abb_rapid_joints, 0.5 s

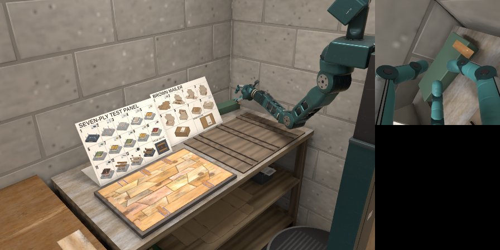R joints 23 32 67 -76 14 -105, 752 -226 122, 87 -17 -46, -47 2 -88, 34, tips 0 -25 152, 22 13 152, -22 13 153. Torso joints 595. Base. Camera -461 1303 867, 67 -60 -44, -68 -73 -3
MoveAbsJ [22.8,32.3,66.7,-75.6,14.4,-105.1], vmax, fine, tool0;
g_MoveTo 33.9;
Set_thumb [0.0,-25.1,152.3];
Set_index [21.8,12.6,152.3];
Set_middle [-22.1,12.8,152.7];
Set_torso [594.7];
Set_base [0.0,0.0,0.0];

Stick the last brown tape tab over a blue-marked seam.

MoveAbsJ [26.8,37.8,53.5,-75.5,16.7,-106.0], vmax, fine, tool0;
g_MoveTo 34.6;
Set_index [22.8,12.7,153.1];
Set_middle [-22.5,12.4,152.6];
